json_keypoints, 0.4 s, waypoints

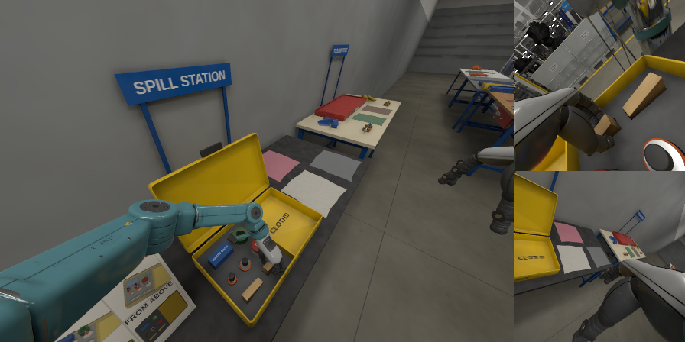R 400 -335 468, 0 0 -100, 100 0 0, 96, tips 15 -12 123, 21 106 124, 4 106 125. L 405 20 57, 0 0 -100, 51 86 0, 33, tips 15 -23 125, 21 -70 125, 4 -70 126. Base. Camera 115 15 701, 79 14 -60, 17 -99 0
{"right": {"points": [400.2, -334.6, 588.4, 342.3, -334.6, 468.4, 458.3, -334.6, 468.4], "thumb": [15.0, -12.0, 123.1], "index": [21.2, 105.6, 124.3], "middle": [4.0, 106.3, 125.3]}, "left": {"points": [405.7, 20.0, 176.8, 418.8, 43.0, 56.9, 392.0, -2.1, 56.8], "thumb": [14.6, -22.7, 124.9], "index": [21.0, -70.0, 125.4], "middle": [4.2, -70.4, 125.7]}, "base": [0.0, 0.0, 0.000]}

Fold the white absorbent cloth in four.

{"right": {"points": [400.2, -334.4, 588.5, 342.2, -334.5, 468.5, 458.2, -334.5, 468.5]}, "left": {"points": [408.9, 31.8, 262.2, 415.7, 58.2, 142.3, 402.2, 7.0, 142.0], "thumb": [14.6, -22.8, 124.9], "index": [21.0, -69.8, 125.3], "middle": [4.2, -70.5, 125.6]}}
